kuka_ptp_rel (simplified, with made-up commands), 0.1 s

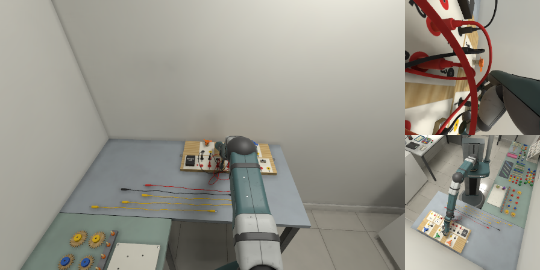R joints 22 73 68 -19 -56, 761 -311 49, 27 -65 -71, 94 33 6, 34, tips 15 13 110, 15 81 110, 6 44 75. Torso joints 710. Base. Camera 20 141 873, 72 -29 -63, -37 -93 0

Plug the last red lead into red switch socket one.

PTP_REL {A1 0.14, A2 -2.09, A3 1.35, A4 2.28, A5 4.17}
GRIP(34.1)
